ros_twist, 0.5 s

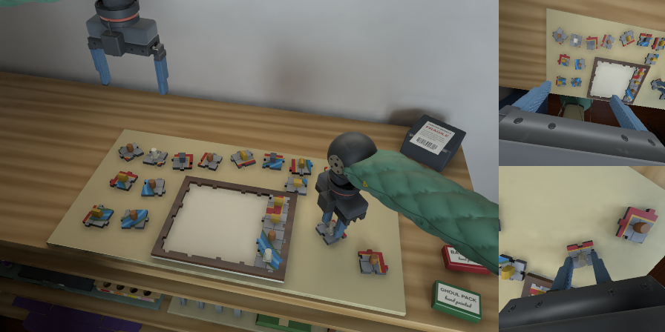R 628 -364 44, 0 0 -100, -75 -66 0, 34. L 639 63 321, 0 0 -100, 0 -100 0, 110. Camera 77 -316 733, 69 18 -70, 27 -96 2

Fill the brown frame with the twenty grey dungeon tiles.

right_twist: {linear: {x: -0.001, y: 0.001, z: -0.002}, angular: {x: 0.00, y: 0.00, z: 0.00}}
right_gripper: {position: 0.000}
left_twist: {linear: {x: 0.000, y: 0.000, z: 0.000}, angular: {x: 0.00, y: 0.00, z: 0.00}}
left_gripper: {position: 0.110}
